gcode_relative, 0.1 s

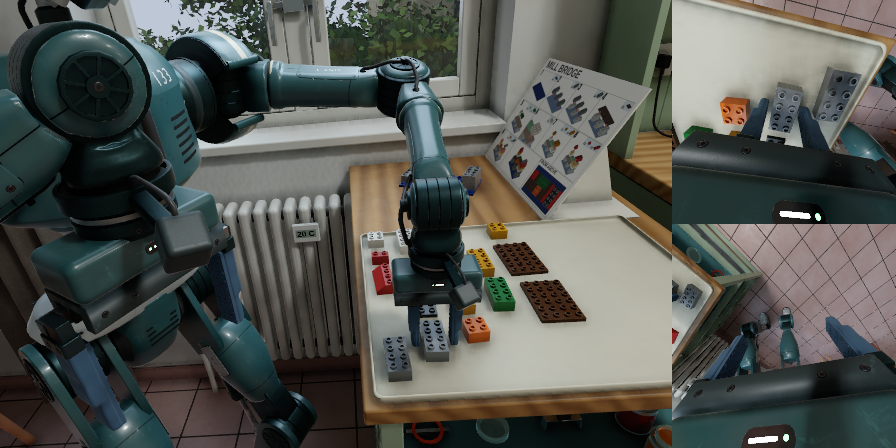R 376 -178 1075, 0 0 -100, 0 -100 0, 110. L 475 135 875, 0 1 -100, -87 -49 -1, 42. Base. Camera 636 -314 1315, -50 73 -47, 84 53 -9

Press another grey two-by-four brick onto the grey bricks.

T2 G91 G1 X-0.2 Y-0.3 Z-0.1 A0.0 B0.0 C0.0 S2.4
